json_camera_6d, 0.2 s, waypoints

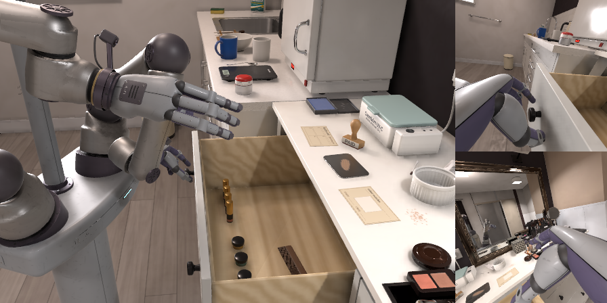R -33 -64 685, 73 28 63, 63 8 -77, 106, tips 16 -12 136, 28 115 137, 6 116 138, -18 116 134. L -124 56 1248, 67 54 51, 24 49 -84, 34, tips 15 -9 136, 25 -83 138, 5 -36 98, -11 -31 87. Camera 1422, 0 -88 -47
{"right": {"position": [-0.033, -0.064, 0.685], "rotation": [0.271, -0.955, 0.118, 0.630, 0.084, -0.772], "gripper": 0.106, "thumb": [0.016, -0.012, 0.136], "index": [0.028, 0.115, 0.137], "middle": [0.006, 0.116, 0.138], "ring": [-0.018, 0.116, 0.134]}, "left": {"position": [-0.124, 0.056, 1.248], "rotation": [0.699, -0.688, -0.196, 0.244, 0.487, -0.839], "gripper": 0.034, "thumb": [0.015, -0.009, 0.136], "index": [0.025, -0.083, 0.138], "middle": [0.005, -0.036, 0.098], "ring": [-0.011, -0.031, 0.087]}}

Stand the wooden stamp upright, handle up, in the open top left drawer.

{"right": {"position": [-0.033, -0.064, 0.685], "rotation": [0.271, -0.955, 0.117, 0.630, 0.084, -0.772], "gripper": 0.106, "thumb": [0.016, -0.012, 0.136], "index": [0.028, 0.115, 0.137], "middle": [0.005, 0.116, 0.138], "ring": [-0.018, 0.116, 0.134]}, "left": {"position": [-0.134, 0.035, 1.233], "rotation": [0.699, -0.688, -0.196, 0.245, 0.487, -0.838], "gripper": 0.025, "thumb": [0.016, -0.018, 0.137], "index": [0.025, -0.083, 0.138], "middle": [0.005, -0.036, 0.098], "ring": [-0.011, -0.030, 0.087]}}
